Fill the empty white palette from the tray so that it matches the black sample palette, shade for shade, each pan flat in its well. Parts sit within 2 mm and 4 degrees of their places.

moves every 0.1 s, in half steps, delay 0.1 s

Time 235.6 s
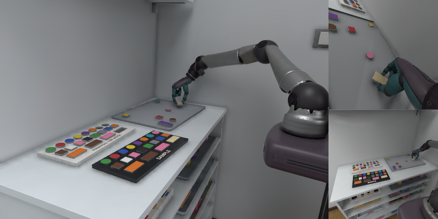C515 R522578591500600500401500490012t515527624i515565625m507544565r490541558l479540552e609506536

R444470400500514500500
R435480387500514500500
R434486383500516500500m500501499r499501499l500501499e480438457
R432492383500516500500
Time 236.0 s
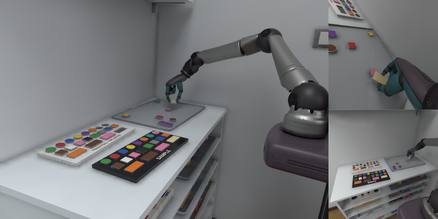C515 R511574574500600499400500498013t515527624i515565625m507544563r490541557l478541551e607494529

R432496381502516502500
R432498381502516502500
R432498381500516500500
R432496383500516500500
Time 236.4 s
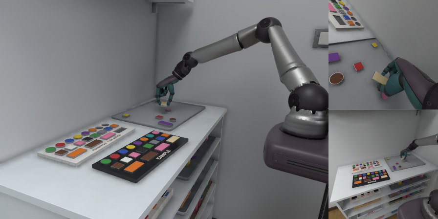C515 R499574554500600500400500508013t515527624i515565625m507545563r490542556l478542551e599485521

R432498383500516500500
R434498383500516500500
R434498381500516500500
R432498383500516500500
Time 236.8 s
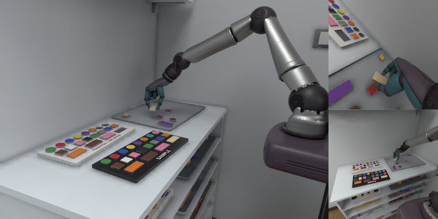C515 R488574535500600500401500517013t515527624i515565625m507545563r490542556l478542551e587477508

R432496383500516502500
R432496383500516502500
R432498383500516500500
R432502383502516500500
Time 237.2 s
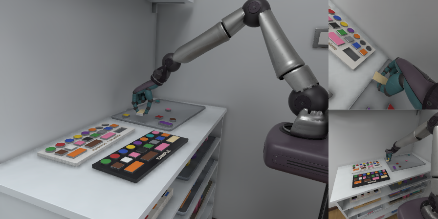C515 R476574515500600499404500526013t515527624i515565625m507545563r490542556l478542551e575473491

R434508385502516500500
R439514393502516502500
R446520406500514500500
R458522427500512500500
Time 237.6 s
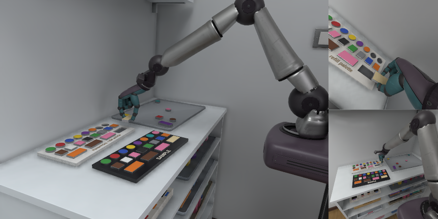C515 R465576497500600500406500535013t515527624i515565625m507545563r490542556l478542551e563475473

R472518450500510500500
R486512473
R495504488
hold
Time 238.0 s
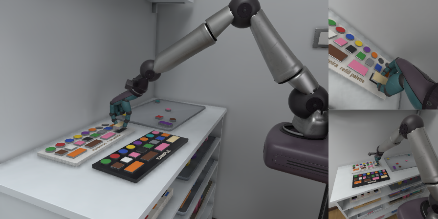C515 R461579490500600500408500539013t515527624i515565625m507545563r490542556l478542551e559477466

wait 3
R504500502
R506500502
hold
R504498502
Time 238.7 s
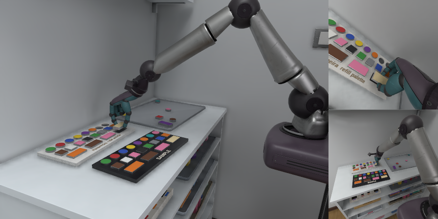C515 R461580490500600500408500539013t515527624i515565625m507545563r490542556l478542551e559477466

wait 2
R500504502
R500512502
R500516502
R502514502t500509498i501492498r500501500
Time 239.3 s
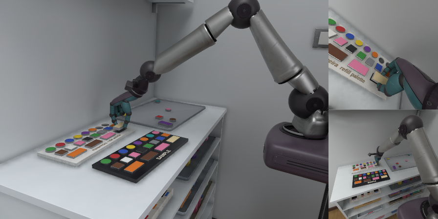C515 R461581490500600500408500539013t515527624i515565625m507545563r490542556l478542551e558478466

R502508502t500503499i500497499
R504504502t500499500i500501500r500499500
R502502500t500497500i500503500r500499500
hold
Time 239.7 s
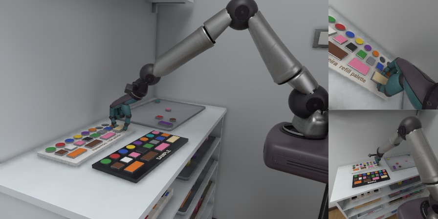C515 R461582491500600500408500539015t515525624i515566625m507545563r490542556l478542551e557478466

R502500500t500498500
Ri500502500
hold
Ri500502500
hold
Rt501498500
Ri500502501
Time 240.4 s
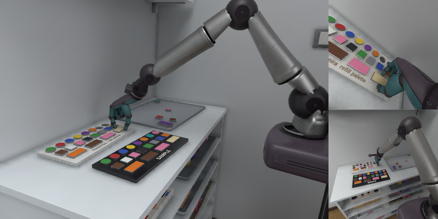C515 R461582490500600500408500539019t516522624i515568625m507545563r490542556l478542551e557478466

hold
R502492500
R502476500t500501500
R505464514500504500500t500498500i500507500m500499505r500499502l500499501
R513458539500510500500i500504500m500499506r500499506l501498505
R522466572500516500500m500500506r500499505l500498504
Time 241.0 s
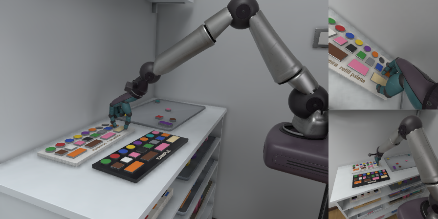C515 R461579491500600500408500540022t516522624i515573626m507544566r490541557l478541551e559476467

R531474604500520500500m499500506l501499506
R534480624500522500500m499500505r500500502
R539488633500522500500r500500502l501499504
R539492635500524500500m500500502r500500502l500500502
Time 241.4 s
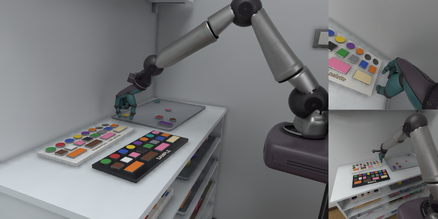C515 R466575508500600500414500550023t516520624i515574626m506543573r490540562l479540558e562475473

R539496637500524500500r500500502l500500501
R539498637500524502500r500500502
R539498637500524502500r500500502
R539498637500524500500
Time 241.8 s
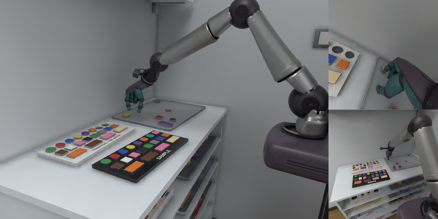C515 R472574531500600500421500562023t516520624i515574626m506543574r490540565l479539559e563477482

R539498635500524500500
R539498637502524500500
R541498637502524500500e501532562
R539498637502524500500
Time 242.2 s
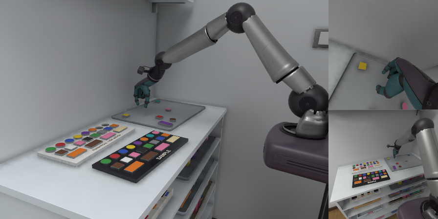C515 R478574554500600500431500572023t516520624i515574626m506543574r490540566l479539559e563482491

R539498635500524500500
R539498635500524502500
R539498635500524502500
R539502635502524500500
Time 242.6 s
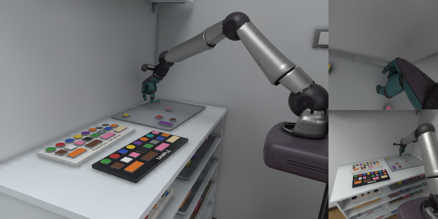C515 R485574578500600500442500581023t516520624i515574626m506543574r490540566l479539559e563489503

R539506635502524500500
R537514629502524500500
R536522619500524500500
R528528596500522500500
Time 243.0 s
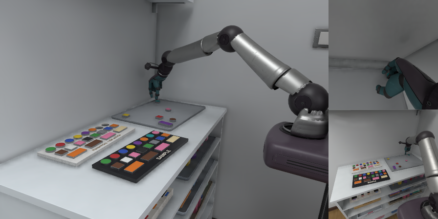C515 R491576600500600500454500589023t516520624i515574626m506543574r490540566l479539559e562503514

R522526570500518502500
R514518543
R508508521502506502500
R505502508502502500500
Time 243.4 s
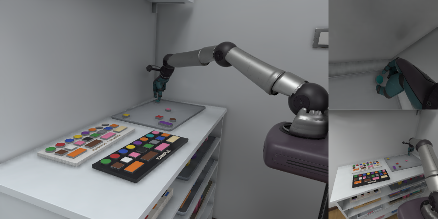C515 R494580612500600499462500593023t516520624i515574626m506543574r490540566l479539559e562514519

hold
hold
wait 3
R500498496
hold
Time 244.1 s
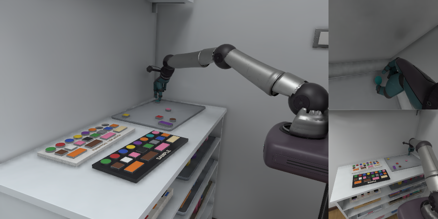C515 R495580613500600500463500593023t516520624i515574626m506543574r490540566l479539559e562514519

hold
hold
R502508498
R502518498
R502524498
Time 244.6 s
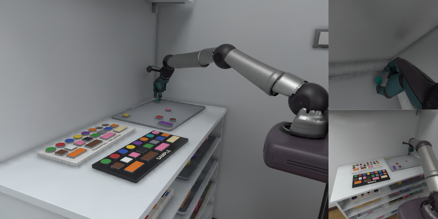C515 R494581613500600500463500593023t516520624i515574626m506543574r490540566l479539559e562514519

R502520498t500504501i500494500
R502512500
R502506500t500504500i500494500
Rt500506500i500494500
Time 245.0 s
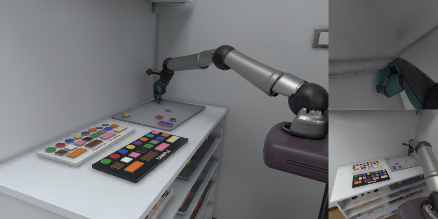C515 R494584613500600500463500593018t516523625i515569626m506543574r490540566l479539559e561516519

R502500498t499506500i500494500
Rt500501499i500497499
Rt500504498i500493498m500500499r500500499
Rt501509497i501489497m500500497r500500497l500500498
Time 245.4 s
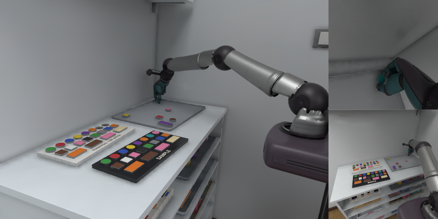C515 R494584613500600500463500593015t515525625i515567626m506543574r490540566l479539559e561516519

Rt501513497i502488497l501500497
Ri502489497m500500497r500500497
Rm500500497r500500497l501501498
R500488498m500500497l501500498
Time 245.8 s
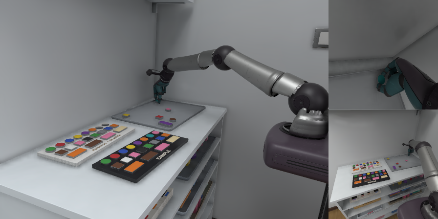C515 R494585613500600500463500593014t515526624i515565625m506543570r490540562l479539556e561516519

R502470498m500500497r500500497l500500498
R495456486
R487450467m500500497r500501497l500500498
R473456436
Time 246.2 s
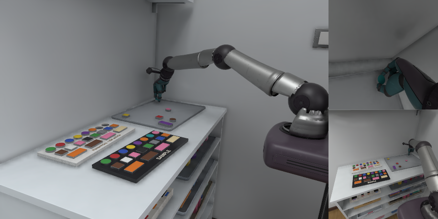C515 R494580612500600500463500593014t515526624i515565625m506544567r490540559l479540554e561512518

R460466407m500500497r500501498l500501498
R453474388
R448484380
R448490378m500501499r499501499l500501499
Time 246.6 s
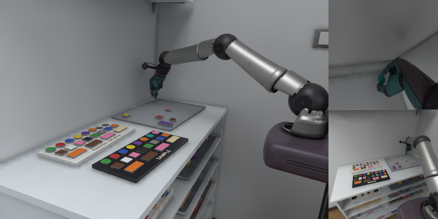C515 R487575597500600500463500593014t515526624i515565625m506544564r490541557l478541552e557500506

R448494378
R448496378
R448498378r500502499
R448500378
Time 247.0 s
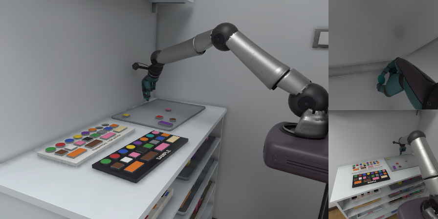C515 R478574576500600500463500593014t515526624i515565625m506545563r490542556l478542551e552494493

R448498378
R448498378
R446498378
R446498378
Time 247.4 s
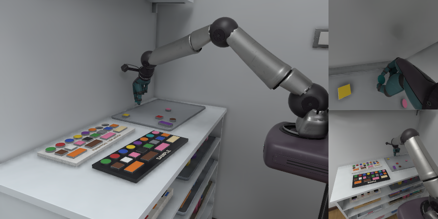C515 R468574556500600500463500593014t515526624i515565625m506545563r490543556l478542551e548492480

R448498380
R448500380
R448498380
R448498378
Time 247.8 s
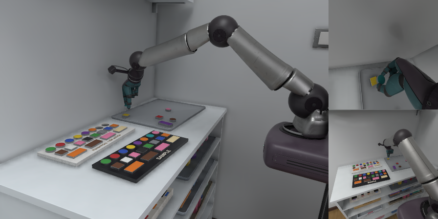C515 R459574535500600500463500593014t515526624i515565625m506545563r490543556l478542551e545493468

R448498380
R448500380
R448506380
R450512384t502512497
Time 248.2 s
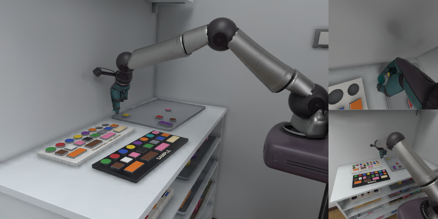C515 R449574515500600500463500593014t515526624i515565625m506545563r490543556l478542551e541496458

R455520393
R463522413
R473522436
R485516459
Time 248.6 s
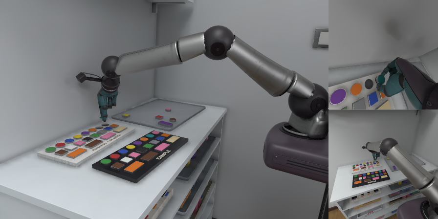C515 R441578497500600500463500593014t516526624i515565625m506545563r490543556l478542551e538503452

hold
hold
hold
hold
